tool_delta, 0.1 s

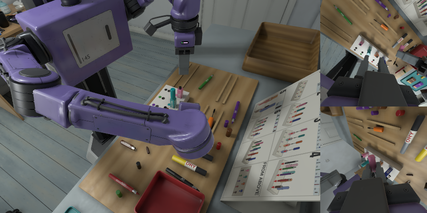R 43 451 363, 5 66 75, -16 74 -65, 17. L 43 362 481, 0 100 0, -4 0 -100, 30. Base. Camera 610, -6 74 67, 100 7 0

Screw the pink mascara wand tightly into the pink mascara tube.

R508475507522502449484 L500500500 B500500500
